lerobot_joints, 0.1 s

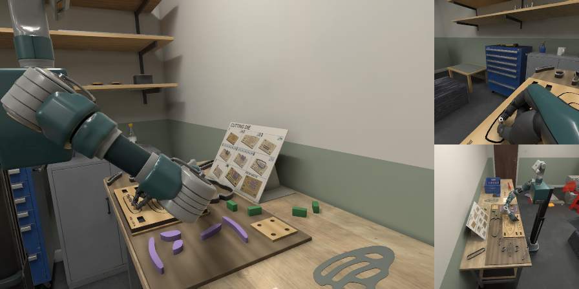R joints 48 21 -81 91 116 -69 -43, 266 122 51, -67 4 -74, -24 93 27, 1, tips 15 35 124, 16 58 127, 7 44 68, -10 42 60, -21 40 55. Torso joints 819. Base. Camera 108 -782 416, 46 87 -19, 88 -48 -5
{"j1.pos": 48.0, "j2.pos": 20.8, "j3.pos": -81.0, "j4.pos": 91.2, "j5.pos": 115.7, "j6.pos": -69.2, "j7.pos": -43.5, "grip.pos": 1, "thumb_x.pos": 14.9, "thumb_y.pos": 35.3, "thumb_z.pos": 124.3, "index_x.pos": 16.1, "index_y.pos": 57.7, "index_z.pos": 126.5, "middle_x.pos": 6.6, "middle_y.pos": 44.3, "middle_z.pos": 68.2, "ring_x.pos": -10.0, "ring_y.pos": 42.0, "ring_z.pos": 59.8, "little_x.pos": -21.2, "little_y.pos": 40.2, "little_z.pos": 54.5, "t1.pos": 819.0, "forward.pos": 0.0, "left.pos": 0.0, "turn_left.pos": 0.0}

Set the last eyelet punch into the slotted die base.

{"j1.pos": 50.5, "j2.pos": 19.6, "j3.pos": -83.1, "j4.pos": 91.9, "j5.pos": 112.8, "j6.pos": -69.0, "j7.pos": -37.4, "grip.pos": 0, "thumb_x.pos": 16.9, "thumb_y.pos": 39.3, "thumb_z.pos": 123.3, "index_x.pos": 16.9, "index_y.pos": 52.0, "index_z.pos": 124.9, "middle_x.pos": 6.6, "middle_y.pos": 44.3, "middle_z.pos": 68.3, "ring_x.pos": -10.0, "ring_y.pos": 41.0, "ring_z.pos": 60.8, "little_x.pos": -21.6, "little_y.pos": 40.1, "little_z.pos": 54.0, "t1.pos": 819.0, "forward.pos": 0.0, "left.pos": 0.0, "turn_left.pos": 0.0}
